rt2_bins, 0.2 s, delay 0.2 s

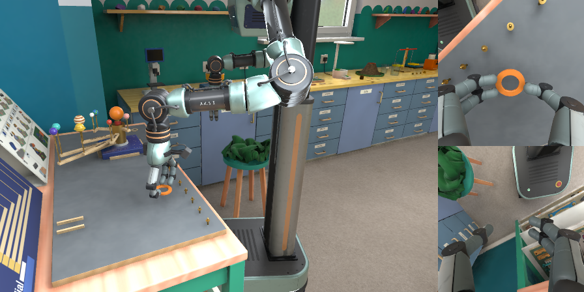R 173 -254 47, 0 -4 -100, 13 99 -3, 60, tips 0 -39 146, 12 38 146, -12 38 146. L 342 421 46, 1 0 -100, 28 96 0, 38, tips 0 28 130, 12 -28 131, -12 -27 130. Base. Camera 231 1138 477, -5 -92 -39, -100 5 1

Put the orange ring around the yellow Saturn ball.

0 128 128 128 128 128 128 134 128 128 128 128 128 128 128 128 128 154 108 150 128 128 128 208 128 128 128 128 128 128 128 128 128 128 128 128
